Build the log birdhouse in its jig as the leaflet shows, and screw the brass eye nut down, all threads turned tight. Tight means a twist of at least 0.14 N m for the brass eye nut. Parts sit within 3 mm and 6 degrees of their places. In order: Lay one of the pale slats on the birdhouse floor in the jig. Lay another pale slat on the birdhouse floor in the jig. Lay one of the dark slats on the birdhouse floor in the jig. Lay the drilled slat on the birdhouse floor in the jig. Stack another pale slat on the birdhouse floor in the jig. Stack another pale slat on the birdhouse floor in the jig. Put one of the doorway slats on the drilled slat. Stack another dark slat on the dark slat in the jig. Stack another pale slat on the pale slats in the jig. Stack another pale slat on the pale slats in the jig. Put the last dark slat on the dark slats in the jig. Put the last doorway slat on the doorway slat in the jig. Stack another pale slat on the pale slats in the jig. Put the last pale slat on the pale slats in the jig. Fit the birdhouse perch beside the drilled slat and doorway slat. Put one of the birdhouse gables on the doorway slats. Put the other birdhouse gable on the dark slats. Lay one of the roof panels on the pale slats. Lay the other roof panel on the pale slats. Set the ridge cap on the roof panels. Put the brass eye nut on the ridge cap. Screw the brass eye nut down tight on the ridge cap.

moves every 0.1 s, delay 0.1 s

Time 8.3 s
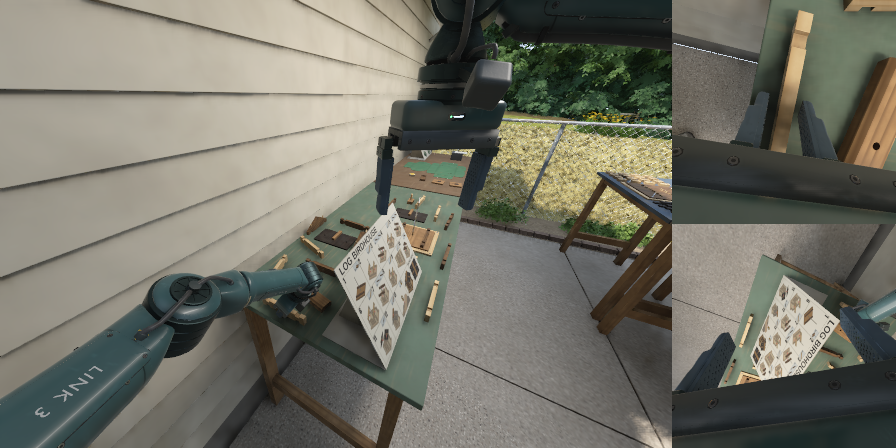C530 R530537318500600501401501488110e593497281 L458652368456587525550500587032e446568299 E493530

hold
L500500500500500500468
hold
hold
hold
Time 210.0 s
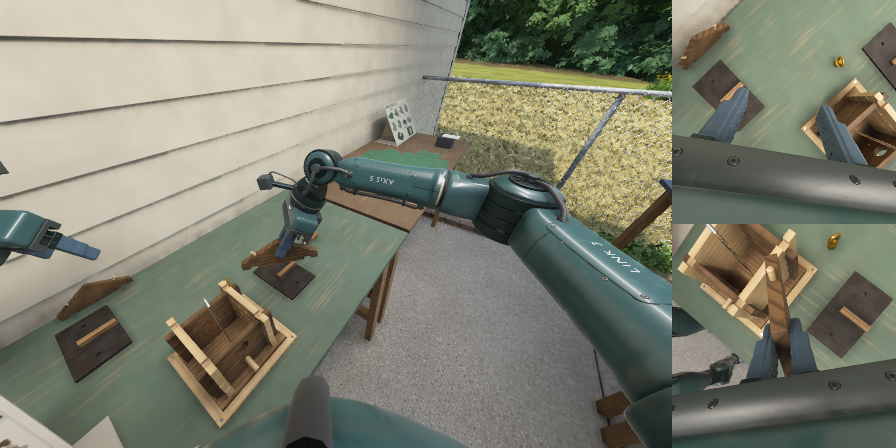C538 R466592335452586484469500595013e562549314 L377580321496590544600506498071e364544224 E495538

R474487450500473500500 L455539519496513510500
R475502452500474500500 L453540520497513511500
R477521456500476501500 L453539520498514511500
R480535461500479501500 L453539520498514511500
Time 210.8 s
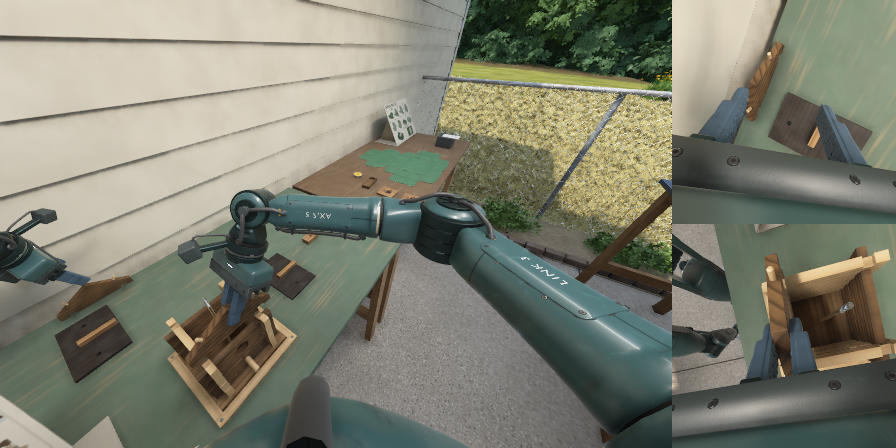C538 R449605302471587459418500558013e539557311 L336616338485590541584534458071e366549245 E495538

R500506499 L469530515501510508500
R500501500500500500500 L476523511501508507500
L486516507501505504500
L494510504
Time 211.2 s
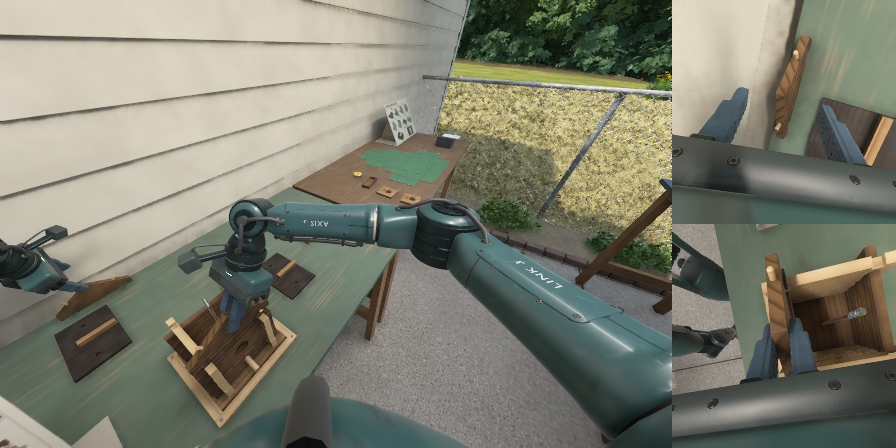C538 R449606302471587459418500558013e538558311 L325626343481588544575542448071e370554256 E495538

L498504502
hold
hold
hold
R499504501
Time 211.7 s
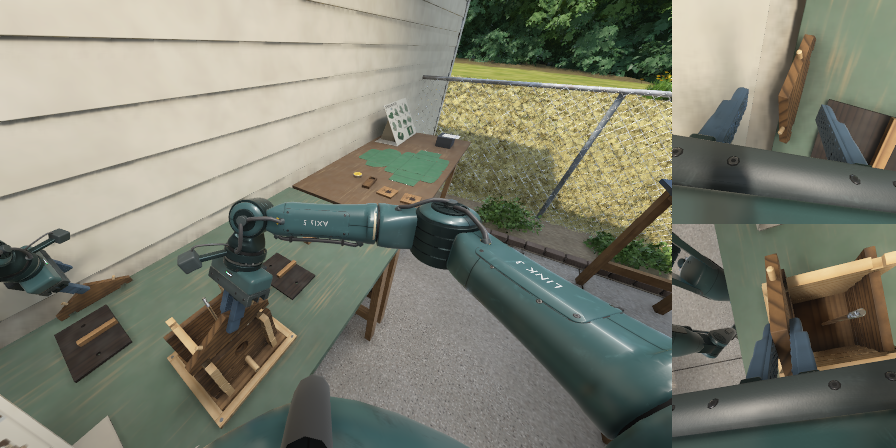C538 R449606302471587459418500558013e538558311 L325627343481587545574542448071e371555257 E495538

R498507501
R498509501
R499508500
R500505500500501500500
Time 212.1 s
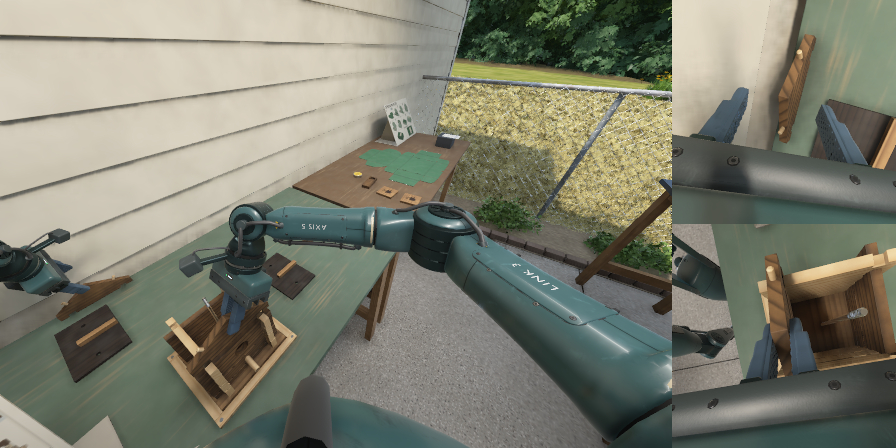C538 R448609302471587459418500558013e538560311 L325627343481587545575542448071e371555257 E495538

hold
hold
hold
R500502500
R500505500
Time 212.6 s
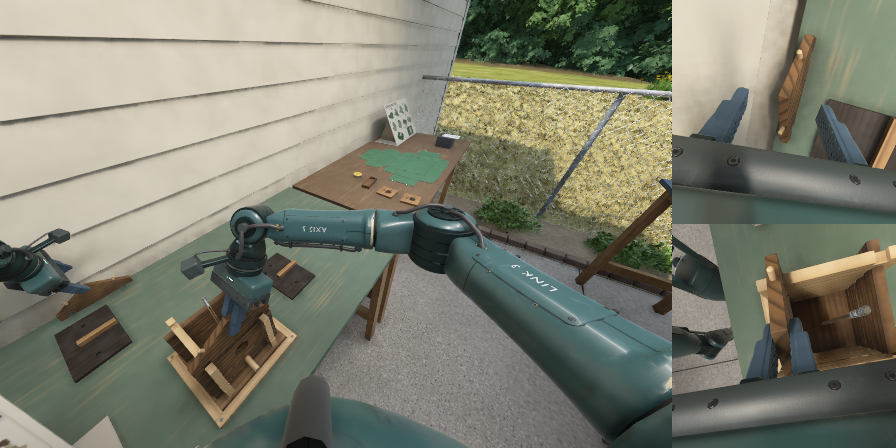C538 R448610302471587460419500558013e538560311 L325627343481587545575542448071e371555257 E495538

R501505499
R501503499
hold
hold
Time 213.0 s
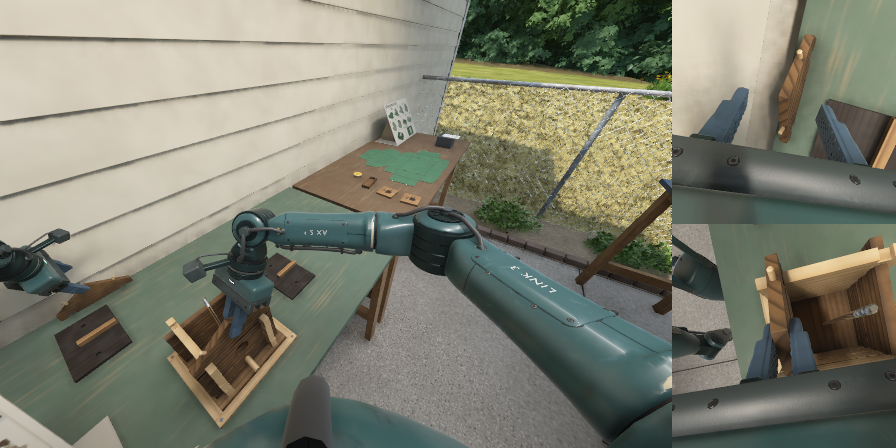C538 R448612302471587460419500558013e538561311 L325627343481587545575542448071e371555257 E495538

R500500500500500499500
hold
hold
R500501500
R500503500
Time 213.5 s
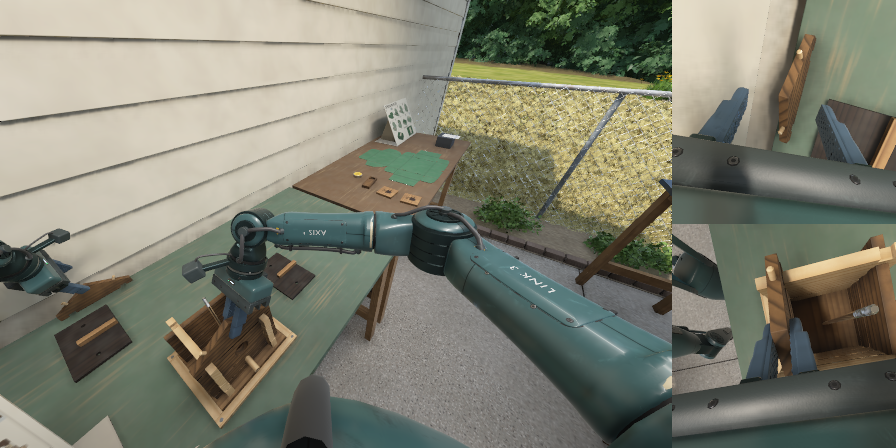C538 R448612302471587460419500558013e538561310 L325627343481587545575542448071e371555257 E495538

R500504500
R500503500
R500502500
hold
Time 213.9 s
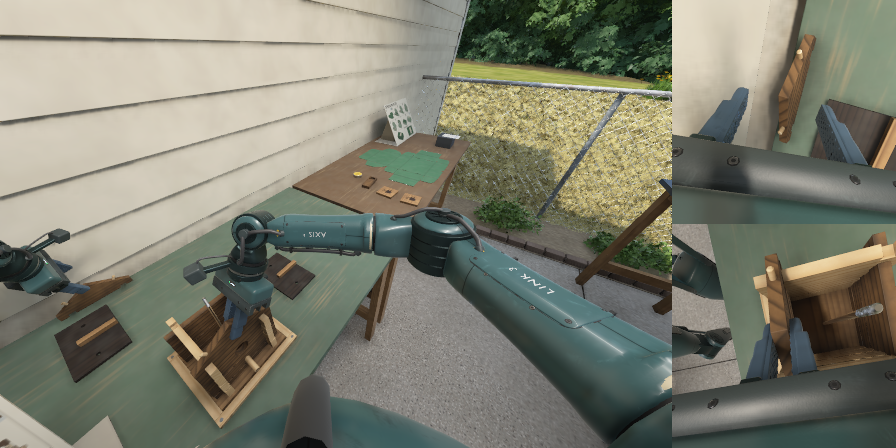C538 R448613302471587460419500558013e537561310 L325627343481587545575542448071e371555257 E495538

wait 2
Le501494501
hold
Le501491505
L501500500
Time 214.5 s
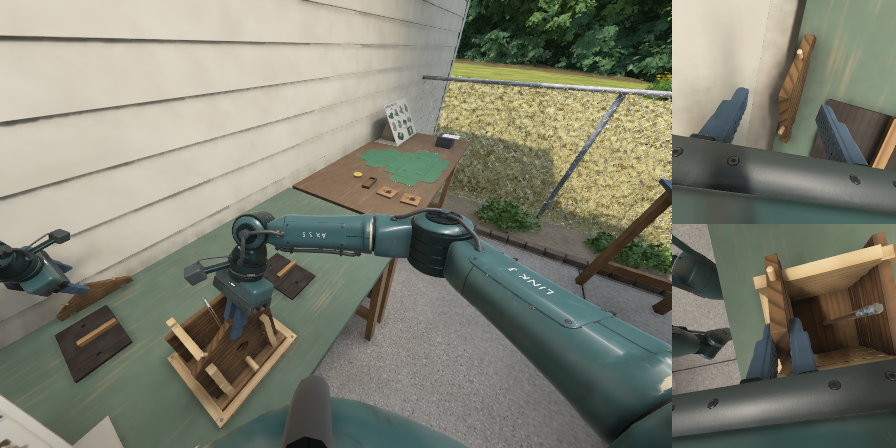C538 R448613302471587460419500558013e537562310 L325627343481587545575542448071e371553258 E495538

Le501491503
Le502490504
L500500501
hold
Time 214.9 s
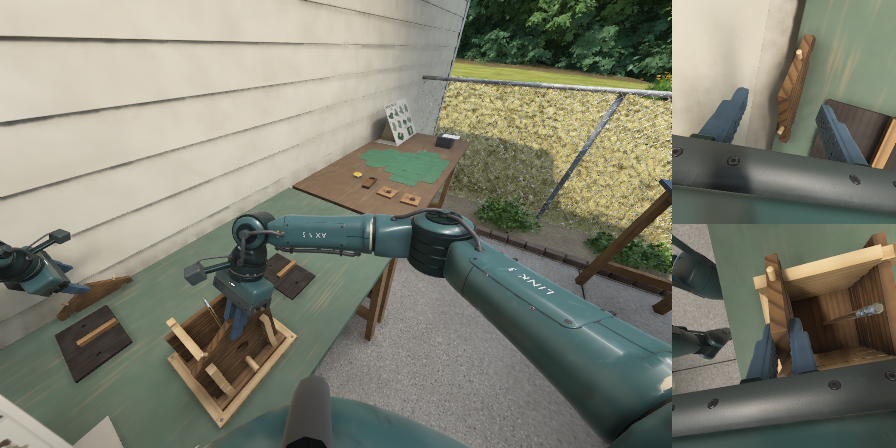C538 R448613302471587460419500558013e537562310 L325627343481587545574542448071e372550260 E495538

Le501497502
hold
hold
hold
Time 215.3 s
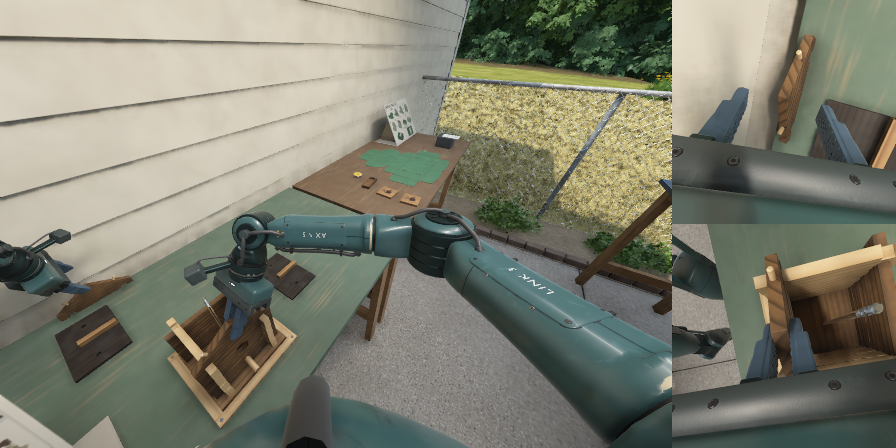C538 R448613302471587460419500558013e537562310 L325627343481587545575542449071e372549260 E495538

R500501500500500500521
hold
hold
hold
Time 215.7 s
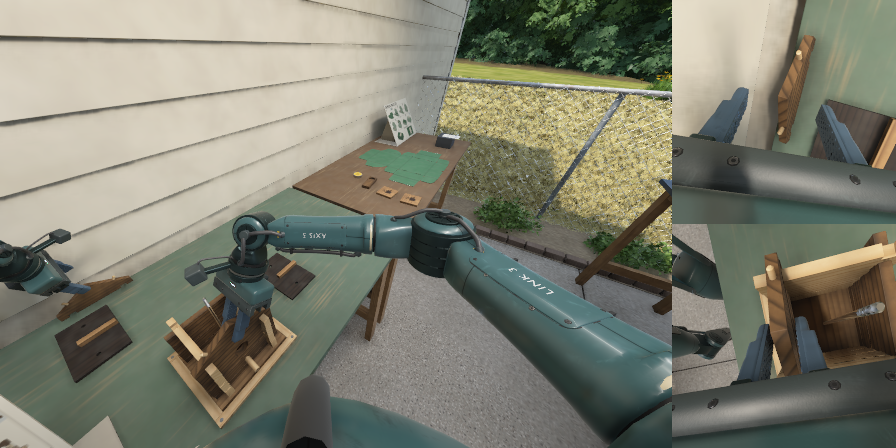C538 R448614302471587460419500558034e538562310 L325627343481588545575542449071e372549260 E495538

hold
hold
R500498500 L500501500
R500494500 L499505501
R500488500 L499511502
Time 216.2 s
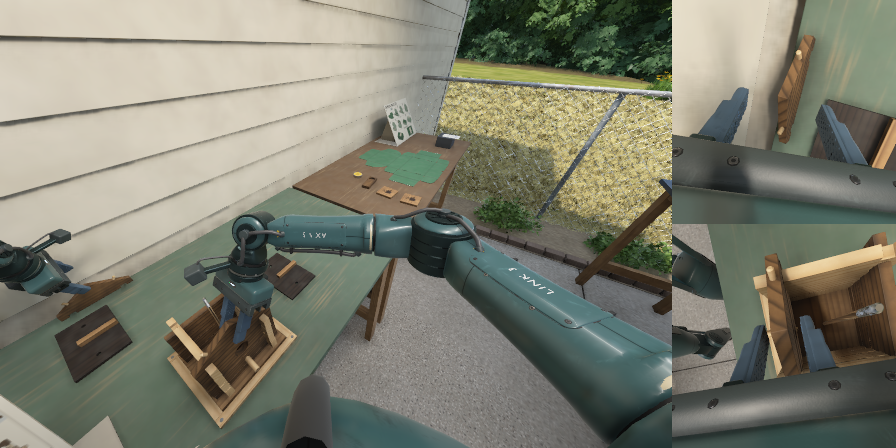C538 R448613302471587460419500558034e537562310 L325628343481588545575542449071e372549260 E495538

R500480500 L499520502500501500500
R500474500 L499526502
R500472500 L499528502
R500475501 L499524501
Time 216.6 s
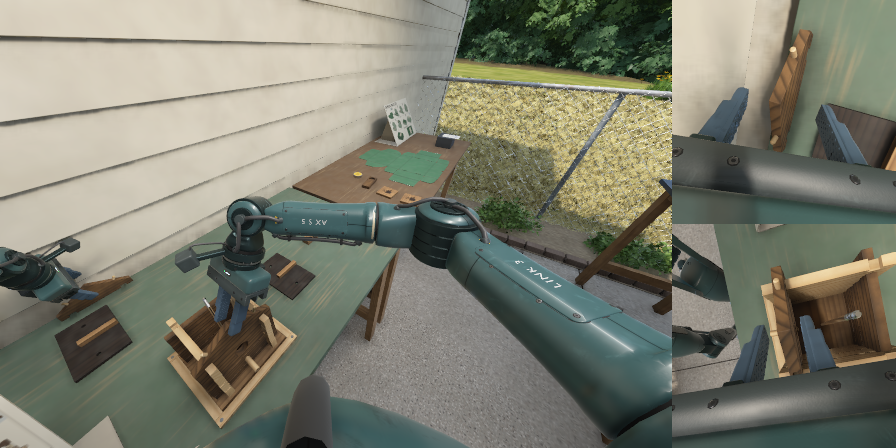C538 R448604302471587460419500558034e538558311 L325636344482588545574542448071e374555264 E495538

R500481500 L500518500
R500488500 L500511499
R500494500 L500505500
hold
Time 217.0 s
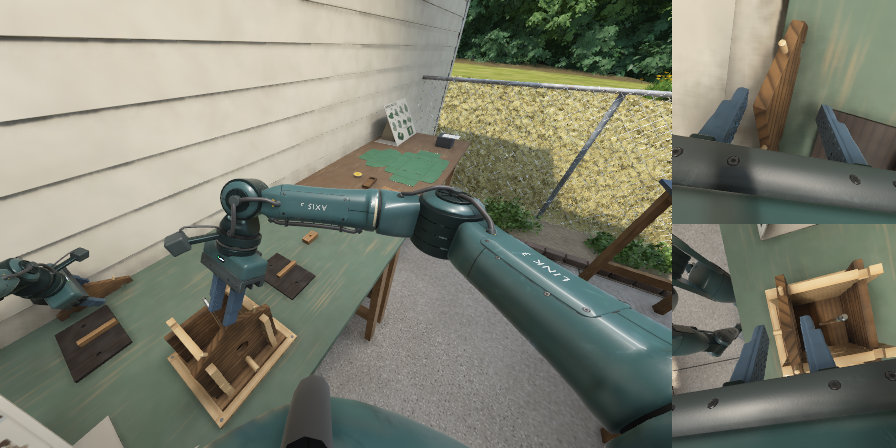C538 R448597302471587460419500558034e538553312 L324643344482587545574542448071e378563267 E495538

hold
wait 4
L499499500
hold
hold
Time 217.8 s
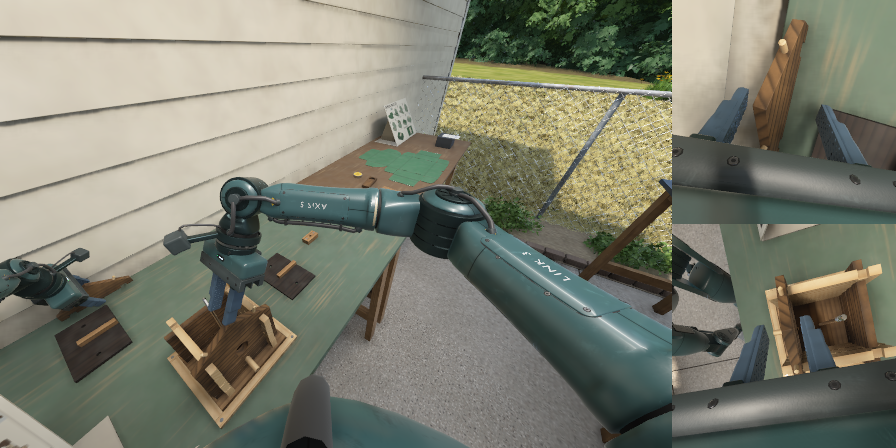C538 R448597302471587460419500558034e538553312 L324643344481587545574542448071e378563267 E495538

L500500500500500500460
L500500500500500500460
L500500500500500500460
L500500500500500500460
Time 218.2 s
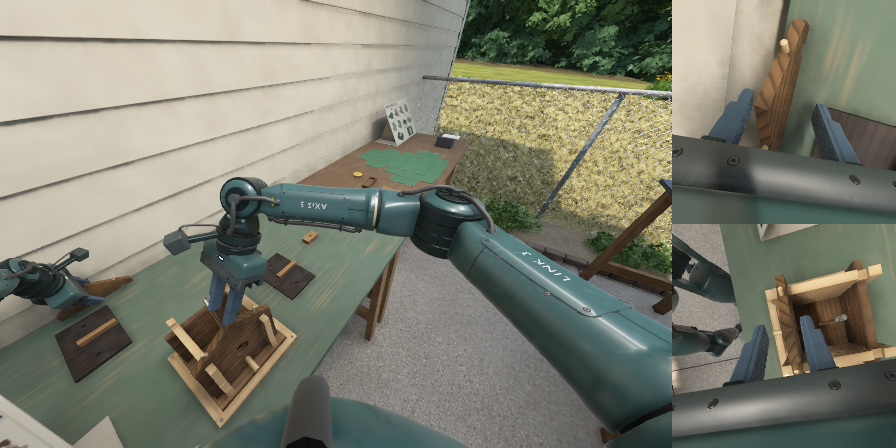C538 R448597302471587460419500558034e538553312 L324643344481587545574542448052e378563268 E495538

L500501500500500500460
L500501500500500500460
L500500500500500500466
hold
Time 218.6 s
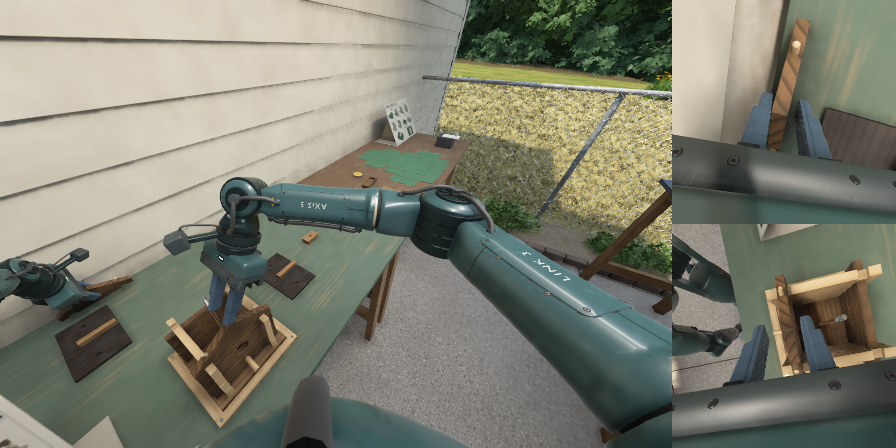C538 R448597302471587460419500558034e538553312 L324643344482587545574542448021e378563268 E495538

hold
hold
hold
R504500500 L500498500
R510500500 L500495500
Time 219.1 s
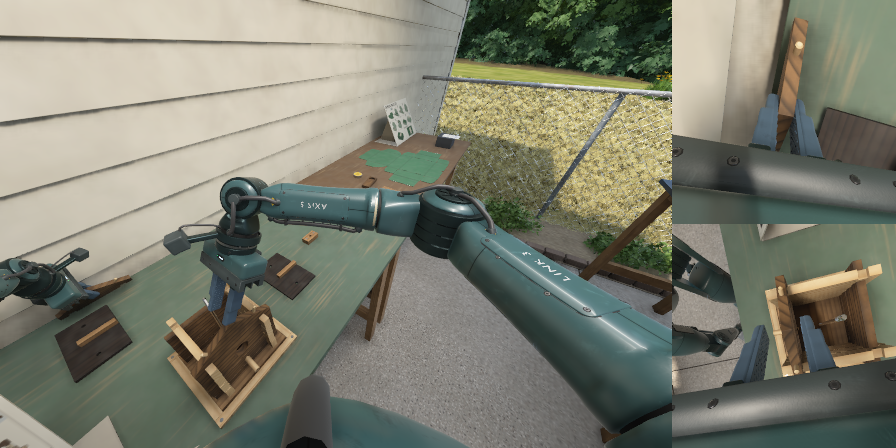C538 R449597302471587460419500558034e539553312 L324643344482587545574542448013e378563267 E495538

R522500501 L505490499
R535500501 L512485497499500499500
R548500502e549500504 L521481494498500497500
R557501502e556498501 L531478492498500496500e484470475
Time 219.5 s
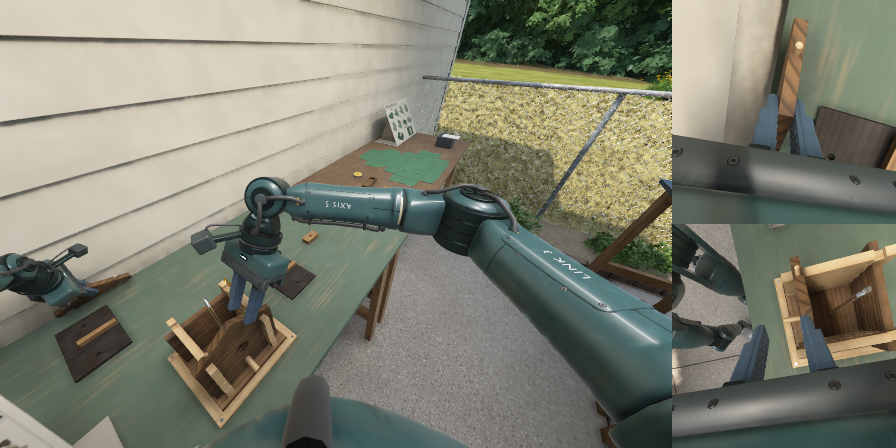C538 R463597302471587460419500558034e553554314 L329637343483588544575540447013e373554262 E495538

R562501502 L542477488497500496500e483475468
R564501502 L551476487496500495500e486482466
R564500502 L556476486495500494500
R564500503 L559477485495500494500
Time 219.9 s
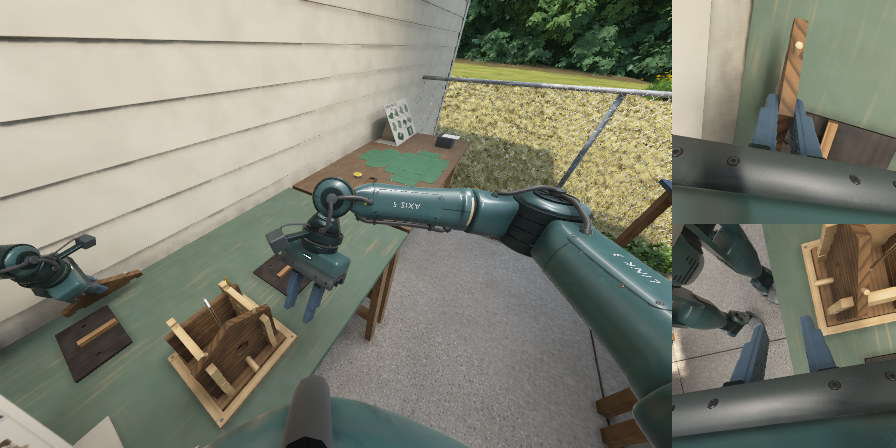C538 R486597303471587460419499559034e572554312 L346629338488591540577534446013e368546252 E495538

R564501503 L560478484495500493500
R564501502 L560478484495500493500
R564501502 L560478485495500493500
R564501503 L560478485495501493500
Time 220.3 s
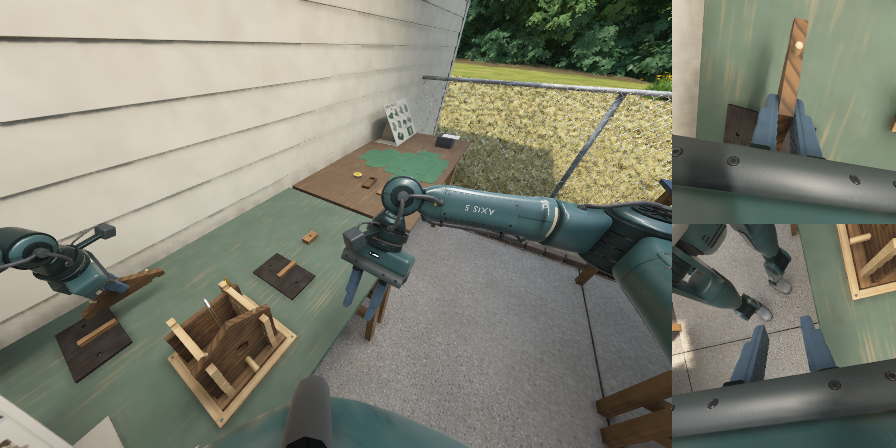C538 R512597304471587460419499558034e596554302 L371619332496594534580523444013e366543243 E495538

R558501502e539494466 L560478484495501493500e501493499
R549500502e530493471 L560478484495500493500e501491503
R535500502e521494478 L560479485495500493500
R522501501e511498487 L560481485495500493500
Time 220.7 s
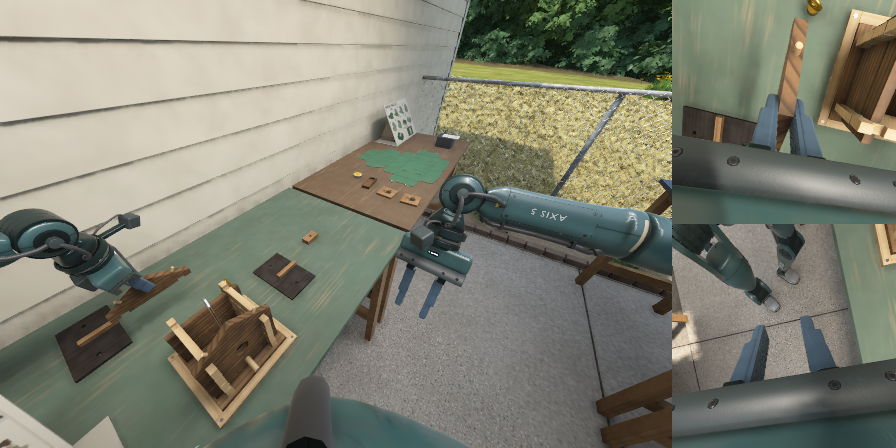C538 R537597305471587460419500558034e615551286 L399608325506596527581511443013e366539242 E495538

R511500501 L555486486495501494500
R505500501 L548492487496501495500
L538498490497500495500
L528503493498500496500
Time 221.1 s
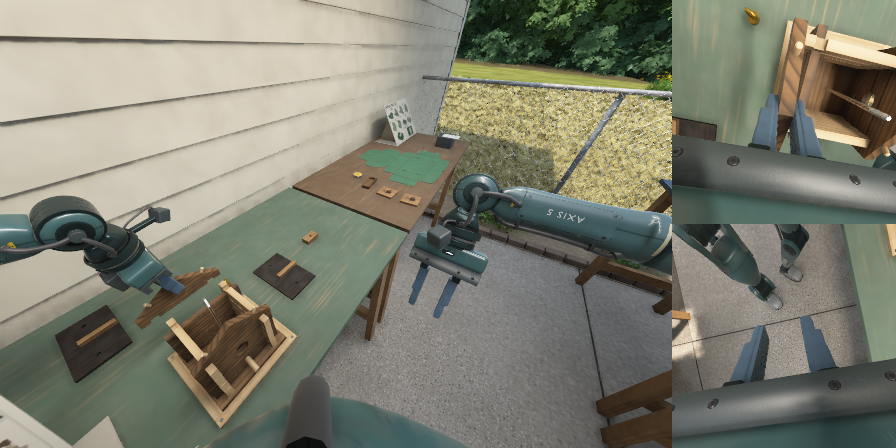C538 R540598305471587460419500558034e616551284 L419604319513597522582502442013e367537248 E495538

L517505496498500498500
L508505498499500499500
L503504500
hold
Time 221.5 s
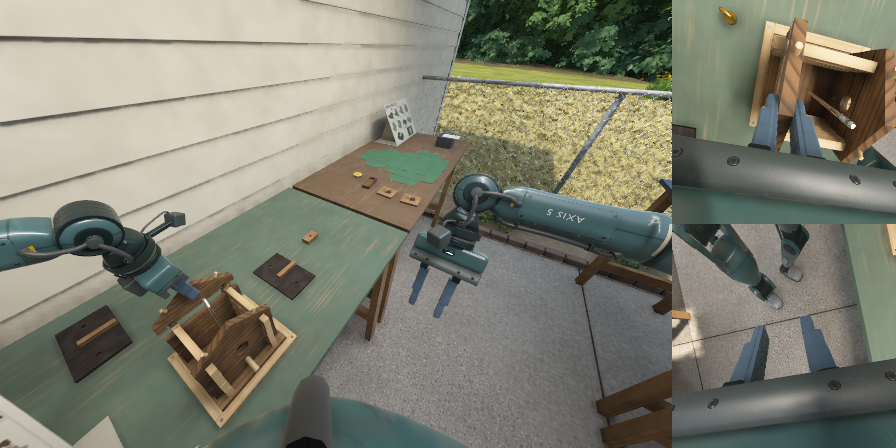C538 R540598305471587460419500558034e616551284 L424606318515597520582499442013e368537250 E495538

hold
L500503501
L500506501
L500508501
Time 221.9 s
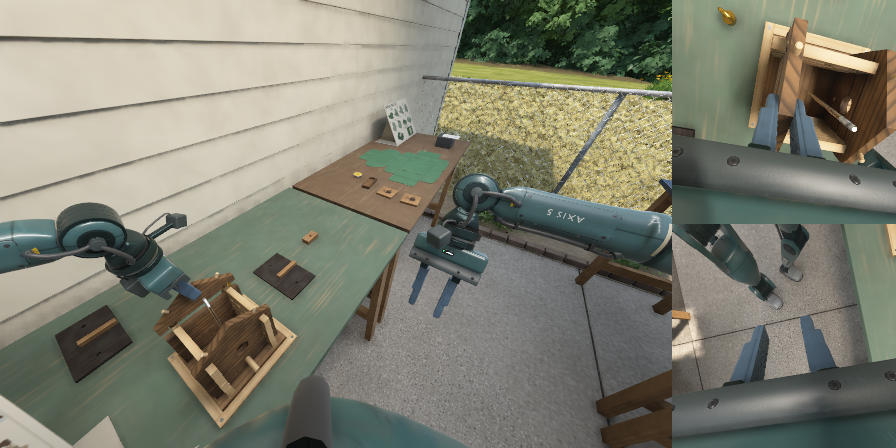C538 R540598305471587460419500558034e616551284 L424608318515597520582499443013e368537251 E495538

L500508500
hold
hold
hold
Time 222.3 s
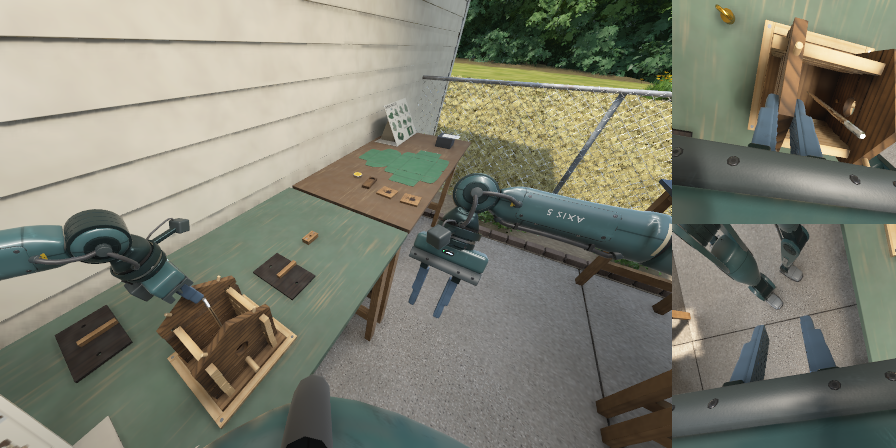C538 R540598305471587460419500558034e616551284 L424610318516597520582499442013e368538251 E495538

L500503500
L501506501
L501505501
L501503501
hold
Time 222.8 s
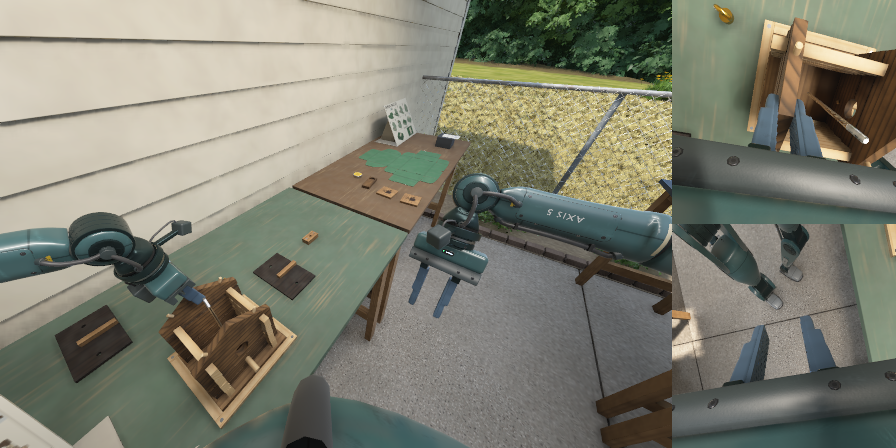C538 R540598305471587460419500558034e616551284 L424611318515597520582499442013e369538252 E495538

hold
L500501500499500500500
L500501500499500501500
L500500500499500501500
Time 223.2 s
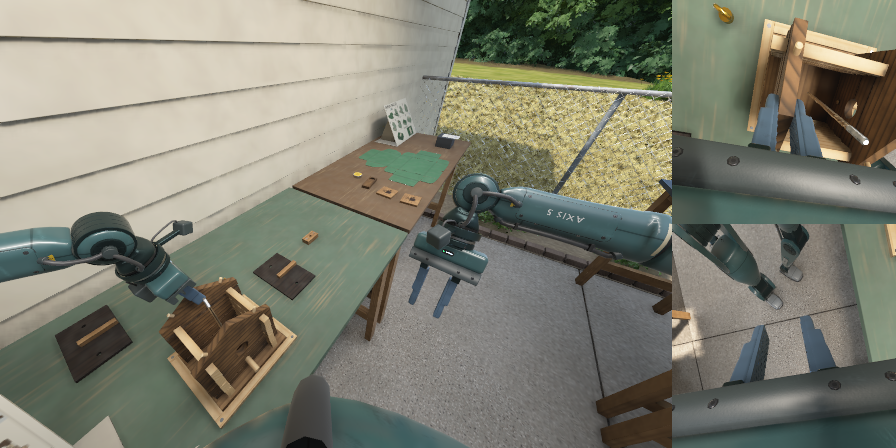C538 R540598305471587460419500558034e616551284 L424611319515597519582499442013e369538253 E495538

hold
L499501500501500499500
L499501500502500498500
L499501499
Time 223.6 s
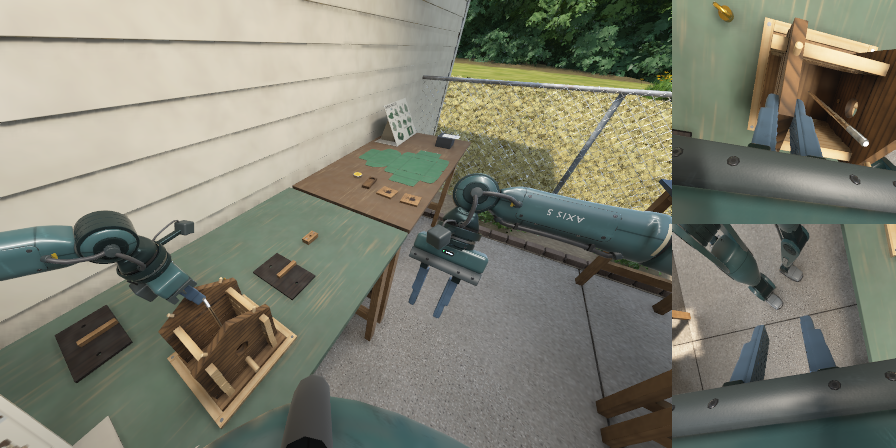C538 R540598305471587460419500558034e616551284 L424612319515597519582499442013e369538253 E495538

hold
hold
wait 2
L500501500
L500503499
